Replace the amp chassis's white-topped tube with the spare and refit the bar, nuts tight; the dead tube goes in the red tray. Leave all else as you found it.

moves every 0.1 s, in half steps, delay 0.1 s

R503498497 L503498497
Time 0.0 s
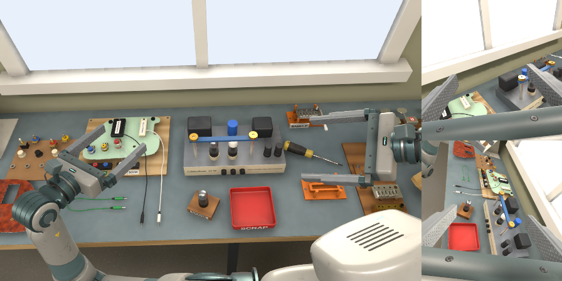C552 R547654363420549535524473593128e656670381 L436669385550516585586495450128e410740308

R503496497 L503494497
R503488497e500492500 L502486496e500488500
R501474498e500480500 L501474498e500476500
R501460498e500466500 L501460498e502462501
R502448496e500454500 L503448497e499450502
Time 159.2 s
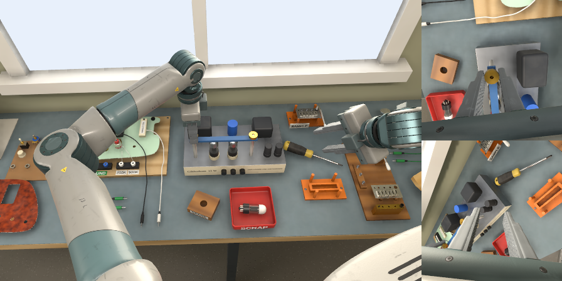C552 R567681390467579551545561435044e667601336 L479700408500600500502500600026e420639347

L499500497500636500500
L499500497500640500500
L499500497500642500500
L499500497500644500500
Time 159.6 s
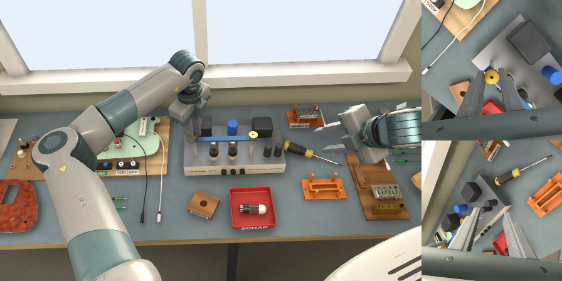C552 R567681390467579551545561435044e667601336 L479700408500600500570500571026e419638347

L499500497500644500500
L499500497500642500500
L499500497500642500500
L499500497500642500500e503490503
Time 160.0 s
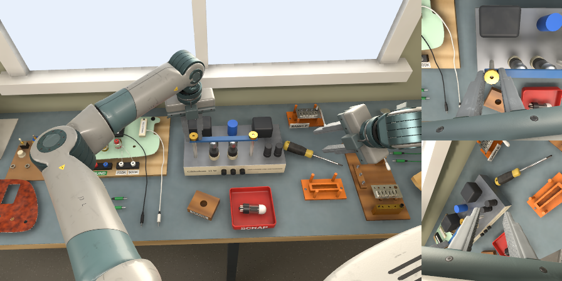C552 R567681390467579551545561435044e667601336 L479700408500600500600500498026e419637347

L499500497500642500500
L499500497500642500500
L499500497500642500500
L499500497500642500500
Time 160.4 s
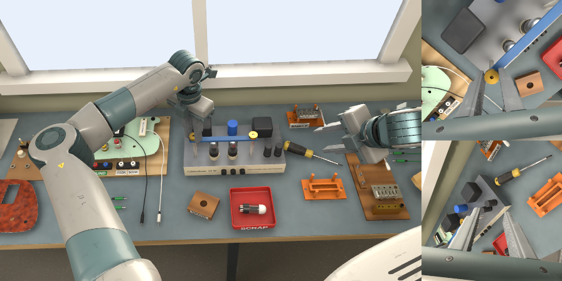C552 R567681390467579551545561435044e667601336 L479700408500600500567500426026e419635347

L499500497500642500500
L499500497500644500500
L499500497500644500500
L499500497502642501500
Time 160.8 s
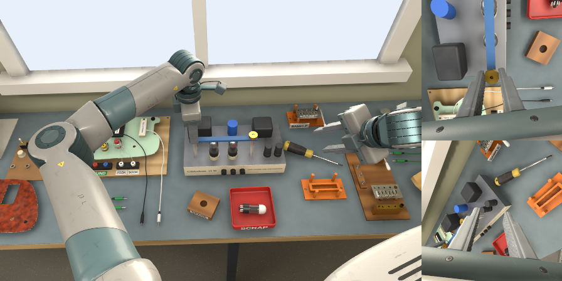C552 R567681390467579551545561435044e667601336 L479700408500600500492500400026e419634347

L499500497502642501500
L499500497502642501500
L499500497500642500500e505490504
L499500497500642500500
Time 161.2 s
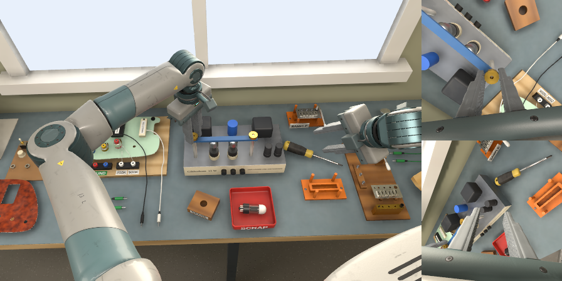C552 R567681390467579551545561435044e667601336 L479700408500600500429500429026e419634347

L499500497500642500500
L499500497500644500500
L499500497500636500500
L499500497500598500500
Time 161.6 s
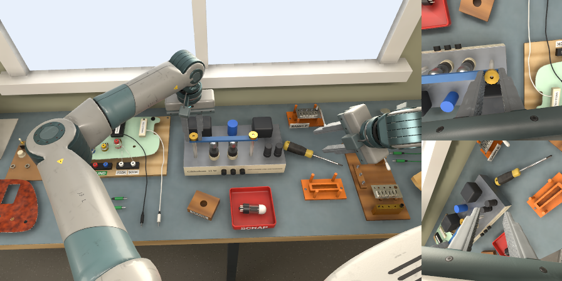C552 R567681390467579551545561435044e667601336 L479700408500600500401500513026e419632347

hold
L499500497500520500500
hold
hold
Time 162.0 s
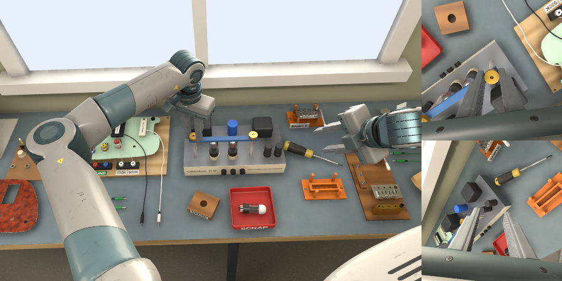C552 R567681390467579551545561435044e667601336 L479700408500600500410500544026e419632347

hold
L499500497500500500510
hold
hold
